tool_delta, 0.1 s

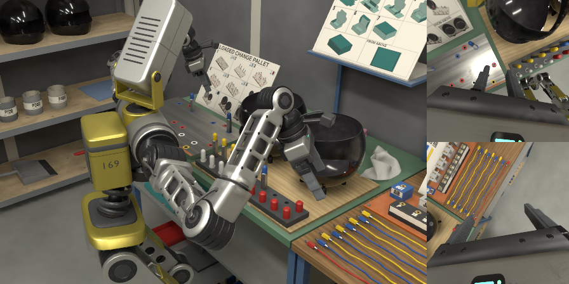R 224 588 931, 49 87 -9, -19 0 -98, 110. L -30 675 1724, 36 93 5, -3 7 -100, 36. Base. Camera 954, -1 47 88, 100 2 0

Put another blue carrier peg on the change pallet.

R500500500 L524549518495496508500 B500500500
